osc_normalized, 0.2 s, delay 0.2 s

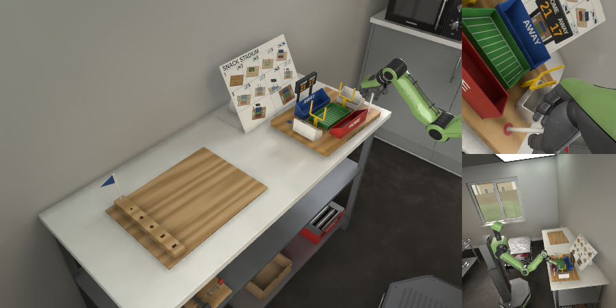R 595 -409 972, -16 -40 -90, 98 -17 -10, 22, tips 15 29 124, 21 65 126, 4 66 125, -12 65 121. Base. Camera 317 1150 1917, 41 -64 -65, -85 -53 0

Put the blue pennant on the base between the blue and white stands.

[0.021, 0.048, 0.053, 0.029, -0.006, 0.000, 0.54, 0.000, 0.000, 0.000, 0.000, 0.000, 0.000, 0.000, 0.000, 0.000, 0.000, 0.000, 0.000, 0.000, 0.000, 0.000]
